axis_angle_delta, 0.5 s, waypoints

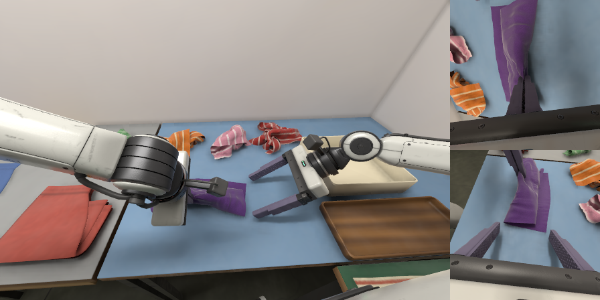R 377 -173 33, 19 71 -68, 96 -29 -3, 110. L 400 12 46, 39 -8 -92, -89 22 -39, 2. Base. Head -15 42. Camera 149 -22 428, 72 -19 -67, -26 -97 0

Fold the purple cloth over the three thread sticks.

right position: 0.0 -0.1 0.1; rotation: -0.99 0.12 -0.03 0.9
left position: -0.3 0.0 -1.0; rotation: -0.25 -0.97 -0.05 4.5; gripper: 0.4
base: 0.0 0.0 0.0
head: -0.1 0.0
